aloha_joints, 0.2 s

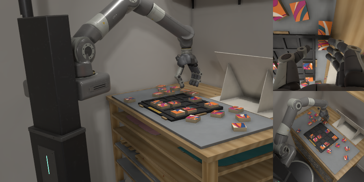R joints -1 53 -24 76 5 64 -18, 710 -162 90, 2 -2 -100, 89 -45 2, 55, tips 0 -40 176, 30 38 178, 0 39 178, -30 39 178. Torso joints 828. Base. Camera -777 -997 482, 75 62 -24, 62 -78 -6
[-0.016, 0.927, -0.419, 1.325, 0.093, 1.111, -0.307, 0.36, 0.000, -0.040, 0.176, 0.030, 0.038, 0.178, 0.000, 0.039, 0.178, -0.030, 0.039, 0.178, 0.828, 0.000, 0.000, 0.000]

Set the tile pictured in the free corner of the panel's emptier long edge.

[-0.043, 0.999, -0.412, 1.191, 0.083, 1.176, -0.253, 0.36, 0.000, -0.040, 0.176, 0.030, 0.039, 0.178, 0.000, 0.039, 0.178, -0.030, 0.039, 0.178, 0.828, 0.000, 0.000, 0.000]
